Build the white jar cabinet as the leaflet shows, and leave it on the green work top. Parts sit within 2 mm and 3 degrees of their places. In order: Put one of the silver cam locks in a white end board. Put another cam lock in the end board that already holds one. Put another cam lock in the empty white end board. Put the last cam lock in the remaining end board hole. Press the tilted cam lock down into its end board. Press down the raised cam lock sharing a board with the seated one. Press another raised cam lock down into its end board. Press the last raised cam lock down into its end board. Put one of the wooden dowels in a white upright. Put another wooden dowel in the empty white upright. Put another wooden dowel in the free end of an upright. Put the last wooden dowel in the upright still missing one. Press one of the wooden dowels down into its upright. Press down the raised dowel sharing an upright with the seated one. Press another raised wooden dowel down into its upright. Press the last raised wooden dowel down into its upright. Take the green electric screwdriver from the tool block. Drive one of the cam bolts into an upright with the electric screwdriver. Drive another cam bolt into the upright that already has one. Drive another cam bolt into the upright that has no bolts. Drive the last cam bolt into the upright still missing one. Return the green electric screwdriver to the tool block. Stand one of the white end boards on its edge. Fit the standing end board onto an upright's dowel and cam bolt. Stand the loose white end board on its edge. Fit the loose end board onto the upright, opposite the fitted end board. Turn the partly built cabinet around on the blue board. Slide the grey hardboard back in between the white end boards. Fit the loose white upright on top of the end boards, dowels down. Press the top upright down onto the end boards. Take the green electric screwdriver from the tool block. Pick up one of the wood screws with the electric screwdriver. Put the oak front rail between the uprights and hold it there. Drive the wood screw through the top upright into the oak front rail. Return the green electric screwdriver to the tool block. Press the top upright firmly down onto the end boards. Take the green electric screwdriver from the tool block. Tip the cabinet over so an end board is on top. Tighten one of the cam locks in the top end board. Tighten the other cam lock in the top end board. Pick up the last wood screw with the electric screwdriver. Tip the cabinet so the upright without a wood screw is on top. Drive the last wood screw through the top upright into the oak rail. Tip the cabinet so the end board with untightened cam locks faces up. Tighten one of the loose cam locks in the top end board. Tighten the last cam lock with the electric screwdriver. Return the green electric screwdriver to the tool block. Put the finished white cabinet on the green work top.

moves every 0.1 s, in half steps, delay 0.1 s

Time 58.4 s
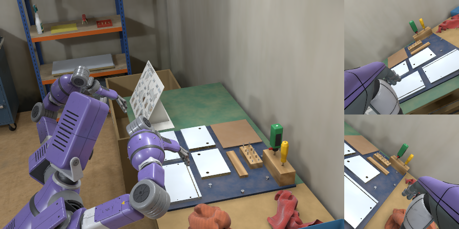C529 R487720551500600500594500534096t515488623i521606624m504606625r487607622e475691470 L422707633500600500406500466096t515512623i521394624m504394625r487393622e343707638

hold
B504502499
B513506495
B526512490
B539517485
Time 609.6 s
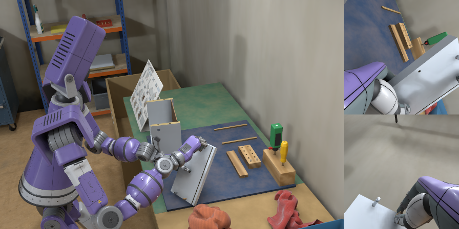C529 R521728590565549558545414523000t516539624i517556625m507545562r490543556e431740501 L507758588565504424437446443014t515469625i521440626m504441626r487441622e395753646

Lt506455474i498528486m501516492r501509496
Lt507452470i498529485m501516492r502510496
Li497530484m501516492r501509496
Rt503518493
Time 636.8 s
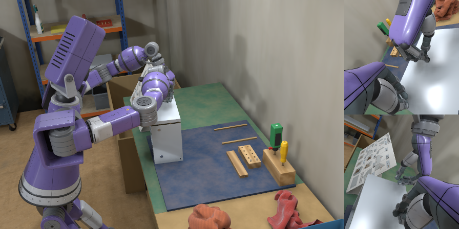C529 R479716676500600504529496596000t512547618i524544623m503552626r487551622e465676576 L478717703483598511414480547000t515461625i521445625m504446625r488445621e399691705

Rt504527482i497489493m502487492 B485520499
Rt503512493i501492495m502492496 B479527499
Rt500504499i502496498m499492497 B476531499
Rt498497503i503500500m499495499 B474534499
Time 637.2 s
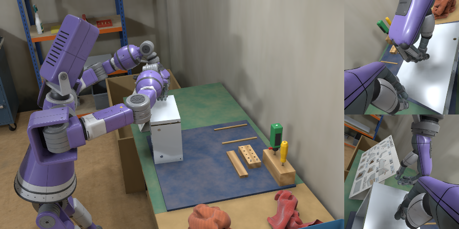C529 R471716683500600504529496596000t512558614i519541621m503551625r487550622e459676582 L470717710483598511415480548000t515461625i521445625m504446625r488445621e393691710

Rt499489506i504506501m501497499 B475533499
Rt497482508i502510503m501500500 B477531499
B480526500
B484520500
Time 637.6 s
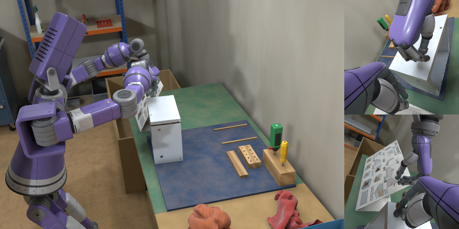C529 R458716694501600504529496596000t514555617i523546622m503550626r487550622e445676593 L457717721483598511415480548000t515461625i521445625m504446625r488445621e380691722

B490514500
Rt496486506
Rt495486505i502505502
hold
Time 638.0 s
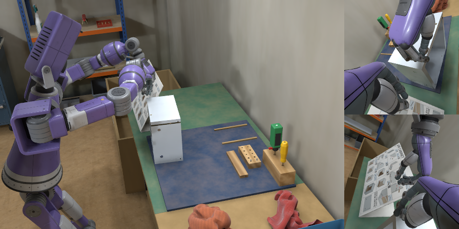C529 R453716698501600503529497596000t514554618i523547623m503550626r487550622e439676599 L452717726483598511415480548000t515461625i521445625m504446625r488445621e374691727

hold
Rt495486505i502504502
Ri502504502
Rt495486504
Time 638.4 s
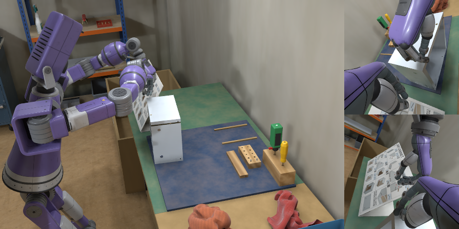C529 R453716698501600504529496596000t514553618i525549624m503550626r487550622e440676598 L453717725483598511415480548000t515461625i521445625m504446625r488445621e374691727

hold
Ri501502501
hold
hold
L517500488500502500500
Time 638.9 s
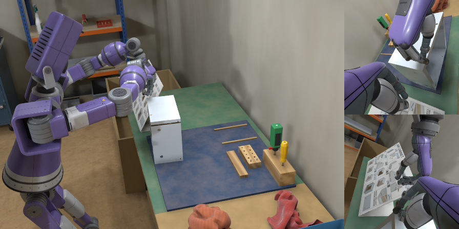C529 R454716698500600504529496596000t515549619i526552625m504548625r487550622e440676598 L453717725483598511415480548000t515461625i521445625m504446625r488445621e374691727

L539500475502506501500
L560500461500510503500
R504500498500502500500t494492503 L572500453500510503500
R519500495500508500500e501490496 L580502447502512501500
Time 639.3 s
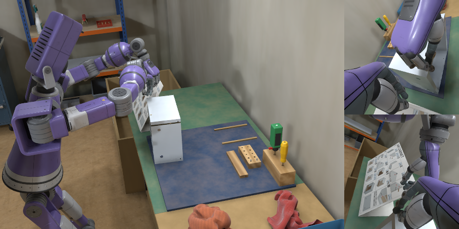C529 R453716698501600504529496596000t515548619i526552625m504548625r487550622e440676598 L458717722482598512416479550000t515461625i521445625m504446625r488445621e382691724

R536502491501518498500e504488493 L580502447503512503500
R553504486503526497500i499499499e505492491 L579500448503512503500
R561508483503532497500 L575502450502512501500
R554514485503526500500 L556512463500508500500
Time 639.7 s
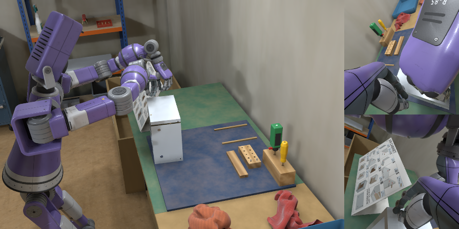C529 R460717696502600504540495592000t514548619i526552625m504548625r487550622e440674597 L476717710481597514422476558000t515461625i521445625m504446625r488445621e400690714

R536524491503518500500 L532522480500504500500
R517520498 L514518493
R504508501
R500500500498500499500i499499500 L500500500
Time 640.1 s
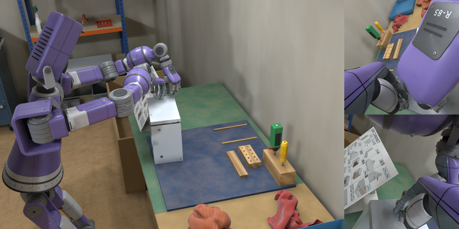C529 R469720694503600506552494585000t514548619i526551625m504548625r487550622e441676596 L484720704481597515425476561000t515461625i521445625m504446625r488445621e408688707

hold
Ri499498499
hold
Rm500503501
R499498502
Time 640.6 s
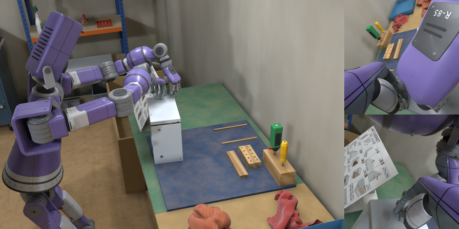C529 R469720694503600505552494585000t514548619i525551624m504548625r487550622e441676597 L485720704481597515424476561000t515461625i521445625m504446625r488445621e408688707

Rt495492502 L499498502
hold
R500498500
Rt494486504i500501501m499504502
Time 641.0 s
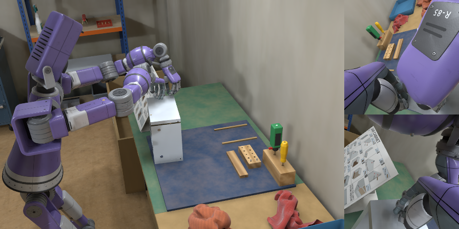C529 R469720694503600505552494585000t514547619i525551624m504548625r487550622e441676597 L484720704481597515424476561000t515461625i521445625m504446625r488445621e408688707

hold
R500506500t495488503 L501504498
R503514500t500497501i499500500 L503512497
R503518500t502500501i498499500m501499500 L503518497
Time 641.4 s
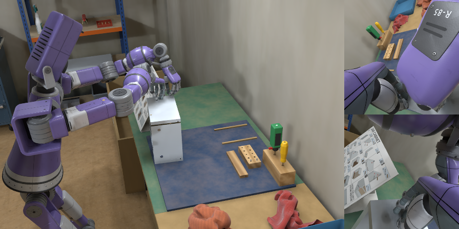C529 R469721694503600505552494585003t509534623i525552625m503552627r487550622e441676597 L485720704481597515424476561000t515461625i521445625m504446625r488445621e408688707

R501516498t503501501 L503518500
R498516499t504515494i497491496m501494497 L500516500
R498522499t507534482i497480489m501489493 L499518502
R500526500t510544470i496474484m501485491 L497524503i500498501
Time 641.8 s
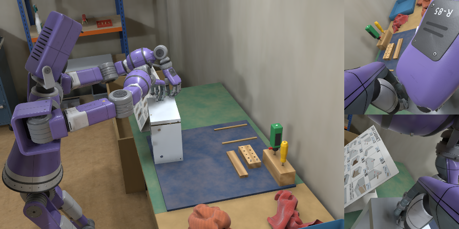C529 R469723694504600506552493585000t512540622i522547623m504549625r487550622e441677597 L485722704482597515424477561000t515461625i521448624m504447625r488445621e408690707

R500528500t509538474m502487493 L499528504i500496502
R501528498t510535476 L498530506m499497502
R500528500 Li500492503m499495502
Ri499481488 Li500490504m499494503
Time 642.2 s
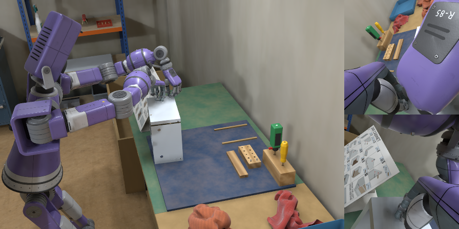C529 R469723694505600506552492585000t512546619i520543621m504549622r487550622e440678597 L485723703483598514424478561000t515462625i520452623m504450623r488445621e408690707

Li501489504m500493503
Rt510534477i498481488 Li501487505m500492504
Rt509532479i499483489m501488495 Li501486505
Rt507525485i500487493m501491497 Li501485505m499491504
R500528500t505519490i500491496m500493499 Li501484505m499491504
R500530500t503511494i502496499m499496500 L495532509i502483505
R502532501t503504498i503501501m500499502 Li502482505m499490504
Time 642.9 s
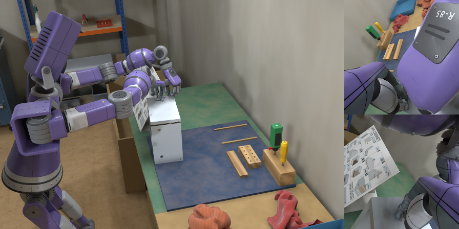C529 R469723694505600506552492585000t511546619i520543622m504550623r487550622e441678597 L485723703483597514424478561000t515462625i520451623m504448624r488445621e408690707

R504534501t502496501i504505503m500501503 L496536507i502481505m499490505
R503534500t501491502i502510504m499504504 Li502480505
Li502479505
Rt501494501 Li502478505m500490505
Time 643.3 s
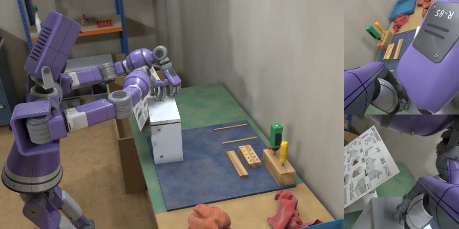C529 R469723694505600506552492585000t511541620i522542623m503549623r487550622e441678597 L485723703483598514424478561000t515462625i521450624m504447624r488445621e408690707

Rt503513495i501499499m500498501 Li502478506
Rt507530484i500488492m501493498 Li503477506m500489506
Rt509539475i498483487m501489495 Li503476506
R507504504500500500500t509536476i498483487 L506506505500500500500m499490505
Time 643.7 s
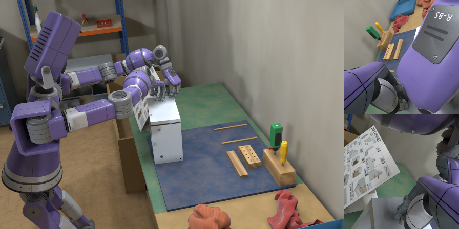C529 R468723694505600506552492585000t511545619i520541622m503548622r487550622e441678597 L485723703483598514424478561000t515462625i521450625m504446625r488445621e408690707

Ri500483488m501488495 L507508504i502474504
Rt509534477i500484489
Rt509533478m496485492 Lm499495502
Li501485501m500498501
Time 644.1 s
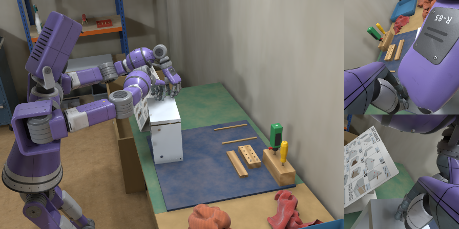C529 R469723694505600507552492585000t511548618i520541621m507552625r487550622e441678597 L485721704484598514424479561006t515461625i522439628m504440629r488445621e408690707

R503510500 Li501487500m500499500
R503518497t508526483i500487493m498486493 L502526501i501488499m500500499
R504526495t506520488i501491496m498489495 L499536502i500489499m500501499
R501534496t505513493i502496499m497492497 L497546503i500490498m500504498
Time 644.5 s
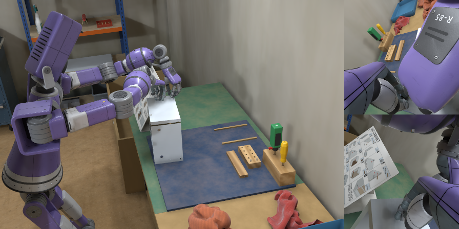C529 R469723694506600507552491585000t511548618i520541621m509552625r487550622e441678596 L486721703485598514424480561006t515461625i522440627m504440628r488445621e407690707

R501542496t504505497i503499501m495495499 L495552506i501492500m500504499
R508550494t504497500i504504502m500498501 L495560509i501493501m500503499
R508556494t502489503i501509504m500501503 L494566511i501495502
Ri501509504 Li501495504
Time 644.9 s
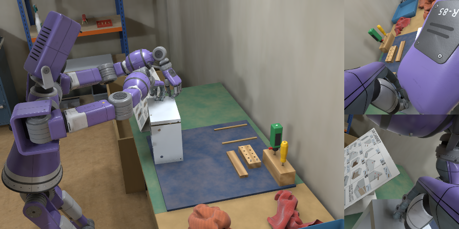C529 R468724695506599509551489585000t512546618i523542622m503551623r487550622e441679596 L486723702487598513423482562000t515461625i521443621m504448624r488445621e407691707

R506502505499500502500t502491503 L506506505500500500500t500503500i501492505m500493502r500497500
Rt502493502i502508503 Lt501505500i501490505m500492502
Rm500500502 Li501486506m500491503
Ri500502500m500502502 Lt500501500i500486505
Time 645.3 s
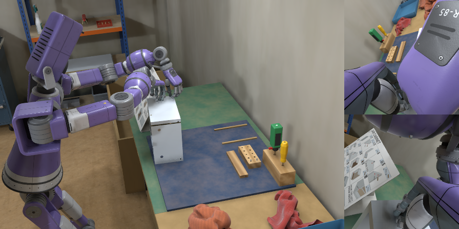C529 R469723695506599509551489585000t513537621i523548625m504549624r487550622e441679596 L487723702487598512423482562002t515463625i521445623m504445624r488443621e407692708

R501506498t501501501 Lm500496502
R503496497t501501501m500502501r500501500 L500502503t500503500i500483503m500493500r500496500
R502474494t501498502i500508502m500506501r500505500 L493480505i500483503
R502448488t501496502i501513503m500510501r500509500 L486452507499498502500i500485502m500498499
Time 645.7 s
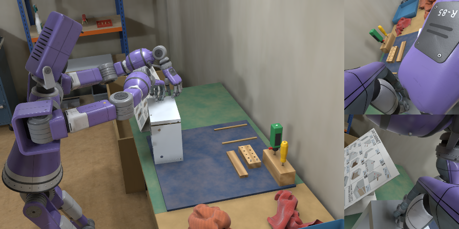C529 R469722695506599509551489585000t514537622i522547624m504551626r487551622e441679596 L487722703488598513423482562014t515465624i521435627m504437626r488441621e407691708

R500432487t501495502i501513502m500510500r500509500e501458486 L482426509497498497500i500500499m500503499
R503422484500502500500i500512501r500507500e500450487 L482414509495496493500i500510498
R504410483501504498500e499434486 L481402510494496492500i500512498
R507404475501504498500i499505499e499432479 L476398514490494490500i500509498m500501500
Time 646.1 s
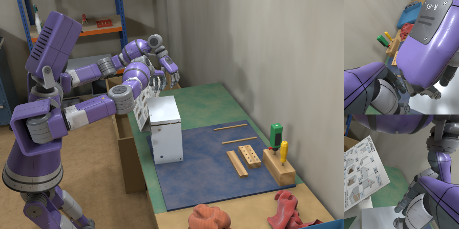C529 R470706692507599509552489585013t515532624i522558627m504561626r487561622e442671593 L483705705491599510421486560017t515467624i521432627m504438625r488439621e405685710

R509402466503506500500t500501500i499502498 L468398520488490483500
R515418447503510500500i499500499 L457422527489488475500
R518442427504514495500 L450454529489486470500
R525468409505516494500 L446484531487486469500
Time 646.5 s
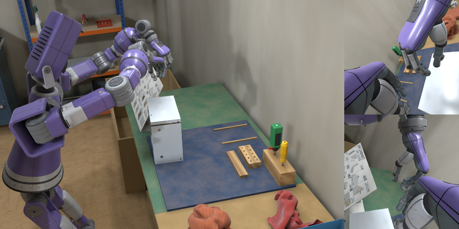C529 R472687683509599511556486581014t515532624i521561625m504562626r487562622e443658586 L476686709505600503417503555013t515467624i521439625m504439625r488439621e398680716

R530486398507518495500 L443498531485486467500
R528498396507518495500 L445504530485486467500
R529504395505520494500 L443506531485484467500
R526504402504518495500 L447506529487486469500
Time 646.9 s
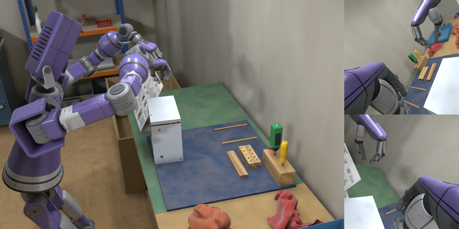C529 R478683662516598515566479572014t515533624i521561626m504562626r487562622e447656566 L466684715530595495415529544013t515467624i521439625m504439625r488439622e376688726

R523504415504514495500 L454506524489488473500
R521504424504514495500 L459506521491492477500e366422509
R519504433503514497500 L467504512492494478500
R519504436503512497500e490502443 L469502516491492480500
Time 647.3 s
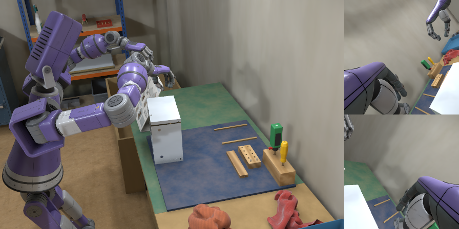C529 R483684644521596516573473563014t515533624i521561626m504562626r487562622e448659548 L457684720548587491420548535013t515467624i521439625m504439625r488439622e349681731

R518504437503510497500 L469506521491488480500
R519502433504512498500 L464504528491488477500
R522504420504516495500 L456506529490488474500e436498481
R525502407505518494500 L449504528489486470500e431522480
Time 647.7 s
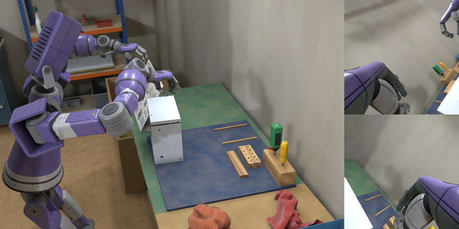C529 R487684630525595517577470556014t515533624i521561626m504562626r487562622e445660536 L450684724563577490427563526013t515467624i521439625m504439625r488439622e332664727

R527502398505518494500 L445508530487484469500e430544479
R526502405505516494500 L446508528487486469500e435562478
R522502423504514495500 L446508528487486466500e441574475
R515502447503510497500 L450508526488488467500e452580473
